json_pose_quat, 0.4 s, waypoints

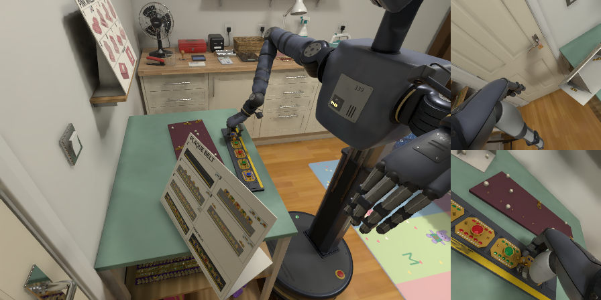R 309 -406 30, 0 0 -100, 99 -14 0, 10, tips 15 29 124, 15 63 125, 7 45 63, -10 43 56, -22 42 51. L 401 345 426, 0 0 -100, -100 0 0, 96, tips 15 12 123, 21 -106 124, 4 -106 125, -13 -107 122, -28 -104 102. Base. Camera 729 474 718, -31 -72 -62, -93 37 3
{"right": {"position": [0.309, -0.406, 0.030], "rotation": [0.001, -0.755, -0.656, 0.000], "gripper": 0.010, "thumb": [0.015, 0.029, 0.124], "index": [0.015, 0.063, 0.125], "middle": [0.007, 0.045, 0.063], "ring": [-0.010, 0.043, 0.056], "little": [-0.022, 0.042, 0.051]}, "left": {"position": [0.401, 0.345, 0.426], "rotation": [0.000, 0.707, -0.707, 0.000], "gripper": 0.096, "thumb": [0.015, 0.012, 0.123], "index": [0.021, -0.106, 0.124], "middle": [0.004, -0.106, 0.125], "ring": [-0.013, -0.107, 0.122], "little": [-0.028, -0.104, 0.102]}, "base": [0.000, 0.000, 0.000]}

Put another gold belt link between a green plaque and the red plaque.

{"right": {"position": [0.309, -0.406, 0.032], "gripper": 0.012, "thumb": [0.015, 0.028, 0.124], "index": [0.015, 0.065, 0.125], "middle": [0.006, 0.044, 0.069], "ring": [-0.010, 0.041, 0.063], "little": [-0.022, 0.040, 0.056]}}
